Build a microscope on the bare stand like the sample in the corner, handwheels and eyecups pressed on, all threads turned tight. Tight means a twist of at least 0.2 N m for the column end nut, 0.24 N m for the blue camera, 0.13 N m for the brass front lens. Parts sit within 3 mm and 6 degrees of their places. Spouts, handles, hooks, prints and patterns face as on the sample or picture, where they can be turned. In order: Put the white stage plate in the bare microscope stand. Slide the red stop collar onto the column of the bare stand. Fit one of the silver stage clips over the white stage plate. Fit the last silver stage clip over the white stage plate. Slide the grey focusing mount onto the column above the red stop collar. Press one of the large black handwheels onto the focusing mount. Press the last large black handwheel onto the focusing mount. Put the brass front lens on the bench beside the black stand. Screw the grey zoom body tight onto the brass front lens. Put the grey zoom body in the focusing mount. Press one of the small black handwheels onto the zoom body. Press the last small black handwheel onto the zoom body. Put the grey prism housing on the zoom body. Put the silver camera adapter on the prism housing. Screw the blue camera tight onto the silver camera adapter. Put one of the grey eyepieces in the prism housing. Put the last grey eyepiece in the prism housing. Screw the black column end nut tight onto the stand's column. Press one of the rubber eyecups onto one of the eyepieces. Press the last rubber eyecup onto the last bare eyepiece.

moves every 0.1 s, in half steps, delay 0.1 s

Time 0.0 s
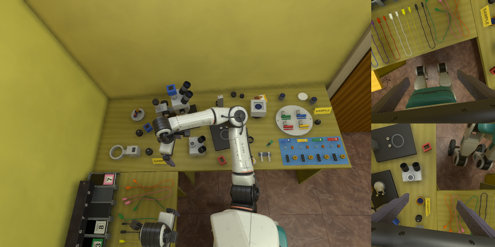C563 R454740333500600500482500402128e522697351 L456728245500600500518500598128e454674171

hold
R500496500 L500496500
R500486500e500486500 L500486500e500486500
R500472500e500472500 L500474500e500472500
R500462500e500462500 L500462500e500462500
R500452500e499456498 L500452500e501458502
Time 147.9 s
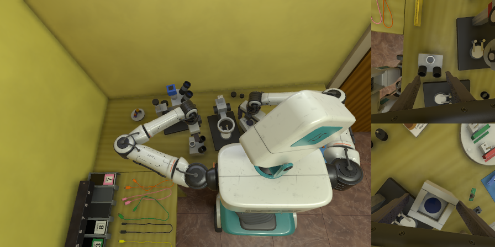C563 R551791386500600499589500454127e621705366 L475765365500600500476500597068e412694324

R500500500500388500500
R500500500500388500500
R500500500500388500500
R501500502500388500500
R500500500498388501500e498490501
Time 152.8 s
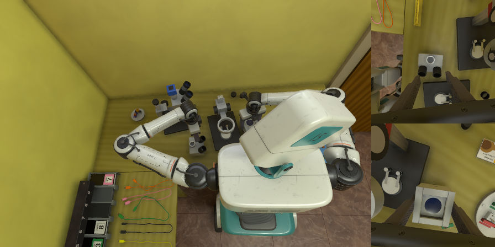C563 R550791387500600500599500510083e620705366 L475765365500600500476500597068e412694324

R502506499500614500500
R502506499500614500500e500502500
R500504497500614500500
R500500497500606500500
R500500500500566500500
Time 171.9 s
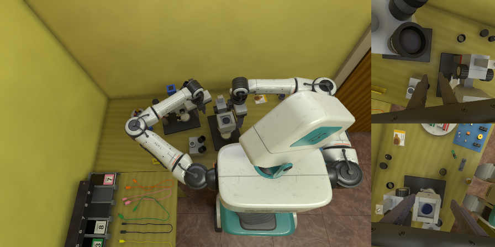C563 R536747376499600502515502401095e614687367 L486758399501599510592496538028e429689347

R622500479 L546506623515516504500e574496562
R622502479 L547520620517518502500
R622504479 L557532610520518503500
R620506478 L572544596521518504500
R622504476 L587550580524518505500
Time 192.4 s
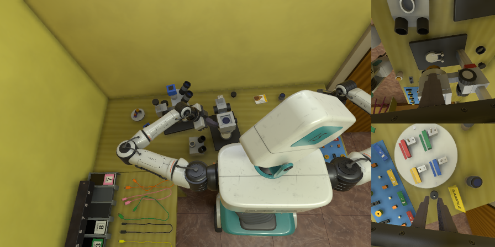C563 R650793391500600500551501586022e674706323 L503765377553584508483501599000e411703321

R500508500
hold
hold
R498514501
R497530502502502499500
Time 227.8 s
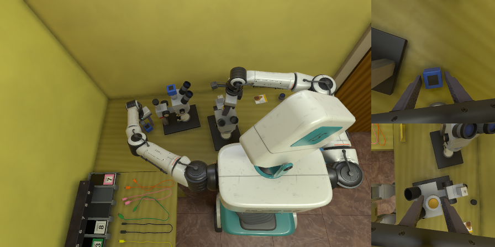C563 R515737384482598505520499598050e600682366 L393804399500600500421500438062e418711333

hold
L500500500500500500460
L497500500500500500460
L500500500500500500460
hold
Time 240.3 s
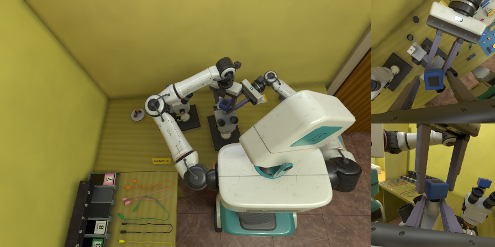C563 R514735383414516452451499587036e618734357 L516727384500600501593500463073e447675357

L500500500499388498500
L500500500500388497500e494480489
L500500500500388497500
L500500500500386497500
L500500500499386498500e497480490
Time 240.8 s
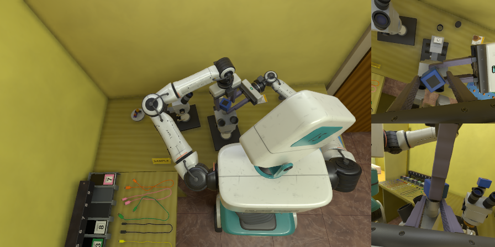C563 R514735383414516452451499587036e618734357 L516727384501600501577499564073e446670355

L499500498499388498500
L500498500500388497500
L500500500500388497500e499478488
L500500500499388498500
L500500500499388498500
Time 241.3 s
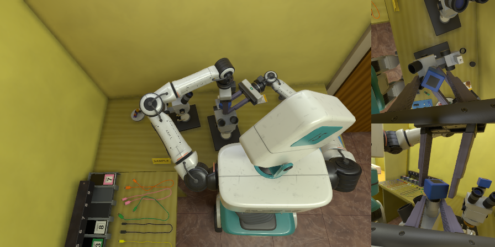C563 R514735383414516452451499587036e618734357 L515727384501600501481499598073e446664352

L500500500500388497500
L500500500500388497500
L500500500499386498500
L502500499499386498500
L502500499500388500500
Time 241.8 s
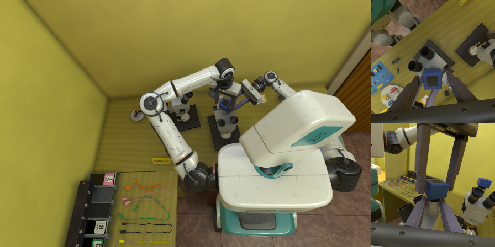C563 R514735383414516452451499587036e618734357 L516727384501600502402500520073e447659350

L500500500500388500500
L500500500500388497500e511470484
L500500500500388497500
L500500500499388498500
L500500500499412498460
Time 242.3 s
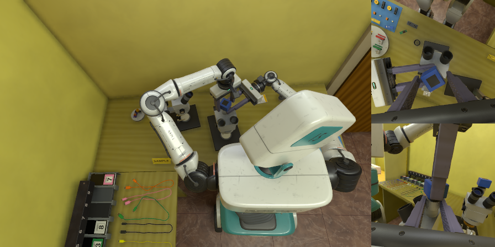C563 R514735383414516452451499587036e618734357 L516727384500600502428501431073e450652346

L500500500500458500460
L500500500500490500460
L500500500500500500460
L500500500500502500460
L500500500500502500490
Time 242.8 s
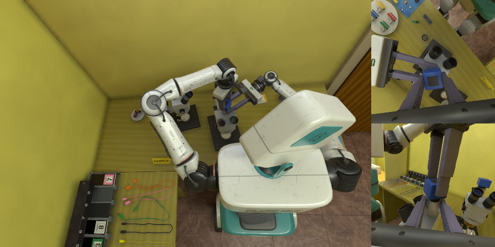C563 R514735383414516452451499587036e618734357 L516727384500600502442501419045e451651346

L500500500500500500490
L500500500500500500490
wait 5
L498504501501546502500
L498508501501592502500
L497508502501608502500e486526511
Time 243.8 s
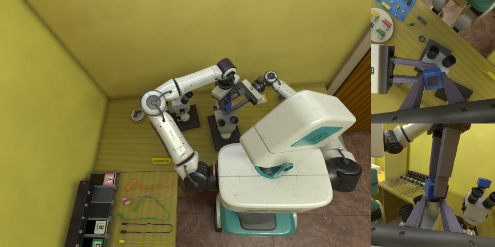C563 R514735383414516452451498587036e618734357 L516727384500600502418501443045e450654347

L497508502501610502500e487524510
L498508501501612502500e488526511
L498508501501612502500
L498508501501610502500
L498508501501610502500
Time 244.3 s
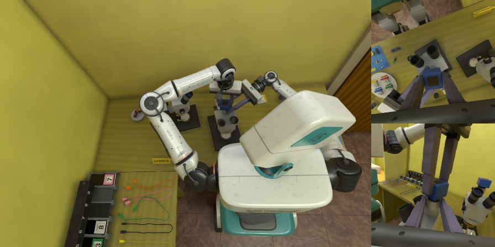C563 R514735383414516452451499587036e618734357 L516727384501600502409500542045e447660350

L498508501501610502500e492524509
L497508502501610502500e492524509
L497508502501610502500e492524509
L497508502500610500500e494524509
L498508501501612502500e494524509
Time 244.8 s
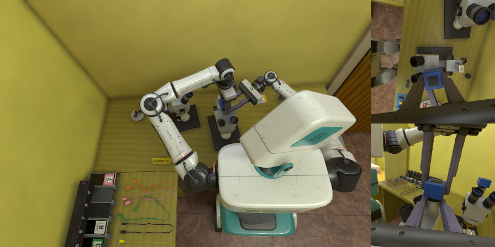C563 R514735383414516452451499587036e618734357 L516727384502600501489499599045e446666353

L498508501501612502500e497524510
L498508501500610500500e497524510
L497508502498610501500e500522510
L498508501500610503500
L498508501501610502500
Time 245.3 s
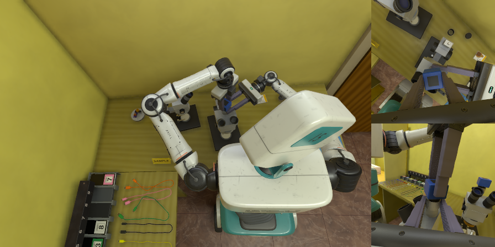C563 R514735383414516452451499587036e618734357 L516727384501600500581499559045e446671356

L498508501500610500500
L497508502498610501500e500518507
L498504501500610503500e502514506
L498502501500604503500
L498500501500566503500
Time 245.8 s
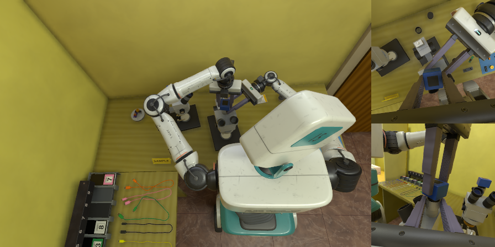C563 R514735383414516452451499587036e618734357 L516727384500600500593500462045e447676358

hold
hold
L498500501500500500500
hold
L498500501500500500528
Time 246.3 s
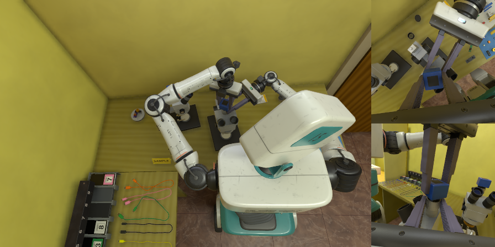C563 R514735383414516452451499587036e618734357 L515727384500600500588500453045e447676358

hold
hold
hold
L500500500500492500500
L502500499500452500500
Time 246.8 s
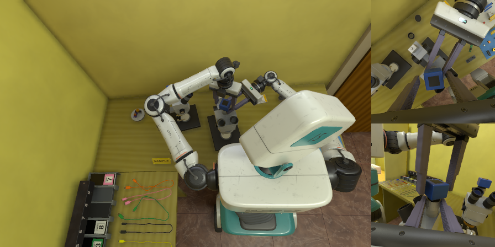C563 R514735383414516452451499587036e618734357 L515727384500600500589500455073e447676358

L502500499499410498500e497482492
L502500499500392497500
L500498500500388497500
L500500500499386498500
L498500501499386498500e498480491
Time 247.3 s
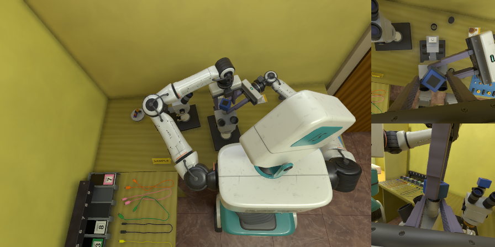C563 R514735383414516452451499587036e618734357 L515727384501600500587499549073e446672356

L500500500500388497500
L500500500500388497500
L500500500499388498500e500480490
L500500500499388498500
L500500500500388497500
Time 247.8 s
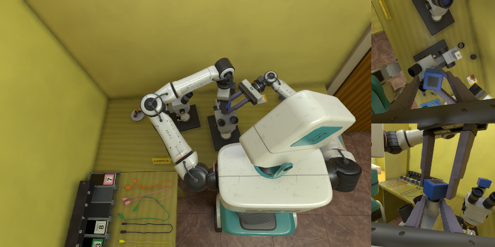C563 R514735383414516452451499587036e618734357 L515727384501600501499499600073e446667353

L500500500500388497500e502476489
L500500500499386498500
L502500499499386498500
L500500500499388498500e506474488
L500500500500388497500
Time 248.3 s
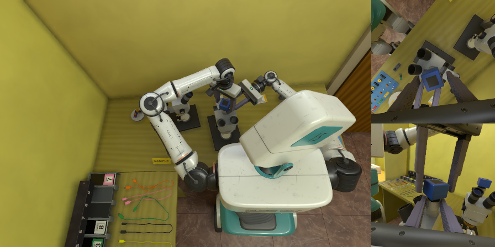C563 R514735383414516452451499587036e618734357 L515727384501600502412500547073e447660350

L500500500502388499500
L500500500500388500500
L502500499499388498500e512472486
L500500500500388497500
L500498500500388497500
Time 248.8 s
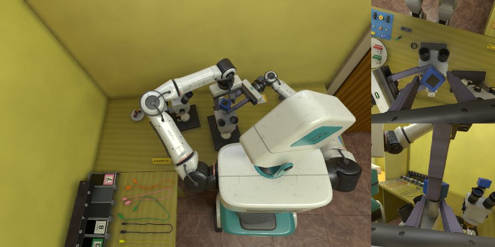C563 R514735383414516452451499587036e618734357 L515727384500600502416501445073e450653347

L500498500499394498460
L500500500500434500460
L500500500500478500460
L500500500500498500460
L500500500500500500460
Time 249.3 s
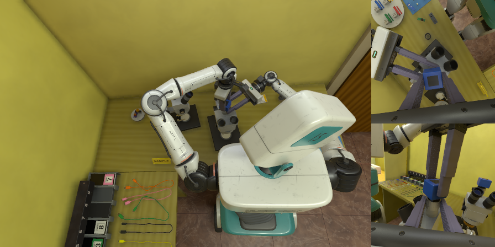C563 R514735383414516452451499587036e618734357 L516727384499600502454501411045e451650345

L500500500500500500490
L500500500500502500490
L500500500500502500490
L500500500500500500500
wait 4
L498504501501548502500e495508504
L498508501501596502500
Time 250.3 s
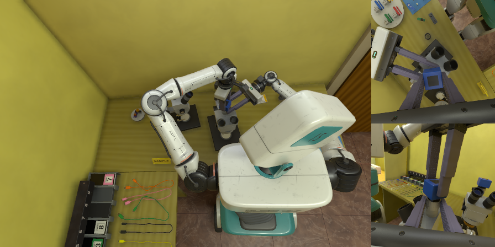C563 R514735383414516452451499587036e618734357 L516727384499600502449501414045e451651346

L498508501501612502500
L498508501501612502500
L498508501501614502500e488526511
L498508501501614502500e490524510
L498508501501614502500e488528511
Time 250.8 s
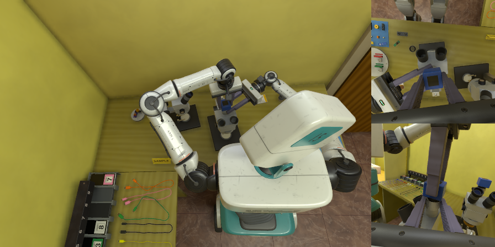C563 R514735383414516452451499587036e618734357 L516727384500600503400500501045e448658349

L498508501501614502500e490530513
L498508501501614502500e490528513
L498508501501614502500e491528512
L498508501501614502500e493526510
L498508501501614502500e493526510
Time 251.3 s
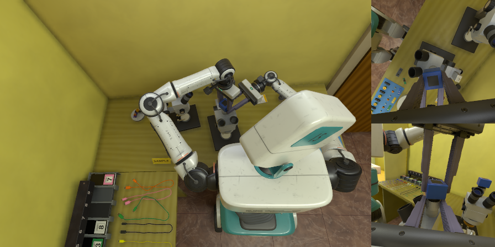C563 R514735383414516452451499587036e618734357 L516727384502600502453499588045e446664352

L498508501501612502500e496526511
L498508501501612502500e498526511
L497508502498614501500e497524510
L497508502498614501500e500522510
L498508501501614502500e500522510
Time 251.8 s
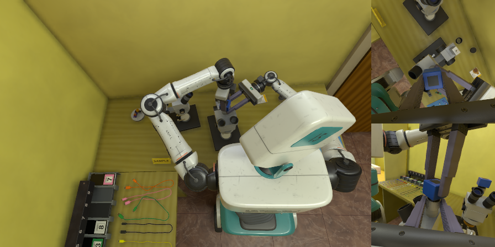C563 R514735383414516452451499587036e618734357 L516727384502600500554499584045e446670355

L498508501501614502500e500522510
L497508502500614503500e503522510
L497508502500614503500e502522509
L497504502500614503500e503518508
L497502502500606503500
